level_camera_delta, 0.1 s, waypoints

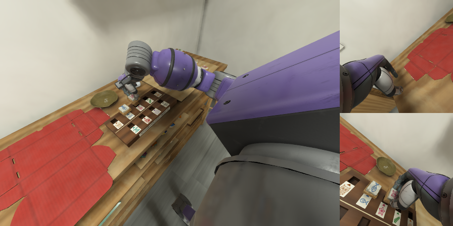R -167 337 386, 3 100 9, -76 -3 65, 29, tips 15 24 124, 24 68 125, 7 68 125, -10 43 55. L -577 276 -82, 0 100 0, 65 0 -76, 17, tips 15 -24 124, 16 -69 126, 7 -43 74, -10 -40 66. Base. Head -51 50. Camera 1229, 0 77 64, 100 0 0

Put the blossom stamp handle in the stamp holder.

R500512500500502499485t503518495i499491497m499492497r500500500 L500499500500500500501t500500500i500501500m500501499r500500500 B500500500 E500500
